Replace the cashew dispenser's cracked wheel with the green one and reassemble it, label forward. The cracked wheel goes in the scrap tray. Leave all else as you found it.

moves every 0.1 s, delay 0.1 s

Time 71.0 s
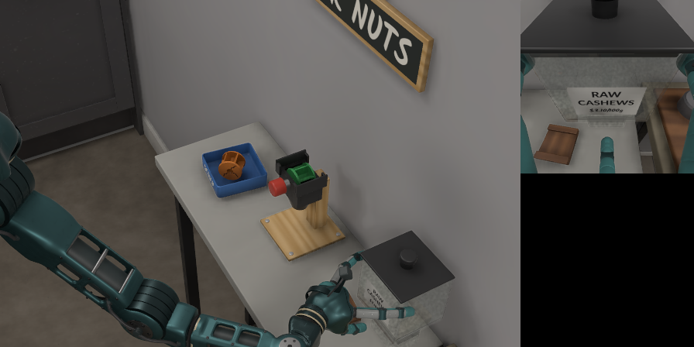C543 R556794473583535543525547415148t500409649i576544650m434538653e451774453

Rm509495500
Rm510494500
Rm510494500
Rm510494500
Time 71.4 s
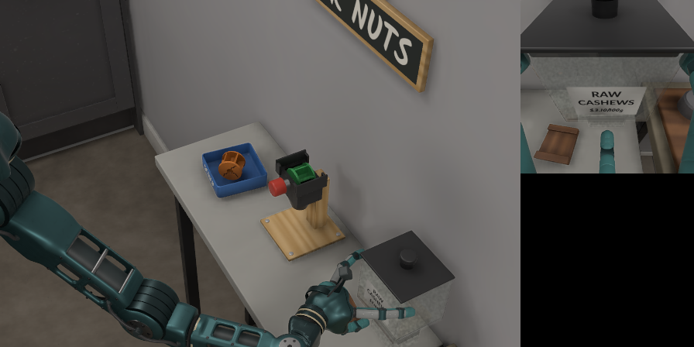C543 R556794473583535544525547415146t500407648i577544650m446531653e450774453

Rm510494500
Rm510494500
Rm510494500
Rt500516506i496497502m503498499
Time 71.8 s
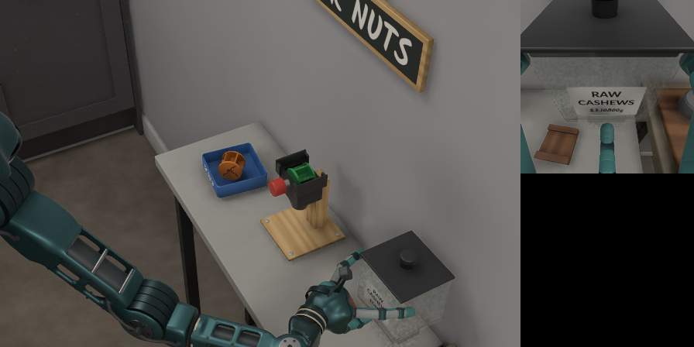C543 R556794473583535544525547415137t500407648i577544650m458524653e450774453

Rt500524507i485491506m510494497
Rt500513503i497498502m503498500
R500500500t500508502i496498502m504498500
Rt500515504i485492505m509495498
